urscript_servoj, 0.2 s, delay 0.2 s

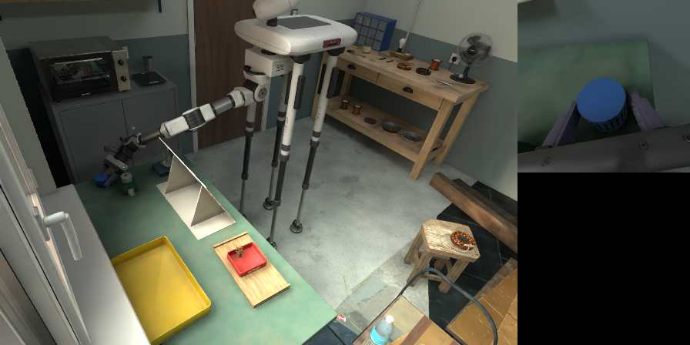R joints -3 81 122 54 148 54 -106, 1002 -191 24, 82 19 -54, 22 -98 -1, 66. Torso joints 657. Base. Camera 1295 1165 1039, -56 -57 -59, -75 65 9
servoj([-0.0481, 1.4137, 2.1224, 0.9455, 2.5878, 0.9338, -1.8434])
rq_move(102)
set_torso([0.657])
set_base([0.000, 0.000, 0.0000])

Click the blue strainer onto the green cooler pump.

servoj([-0.0589, 1.4315, 2.1165, 0.9718, 2.5789, 0.9502, -1.8381])
rq_move(151)
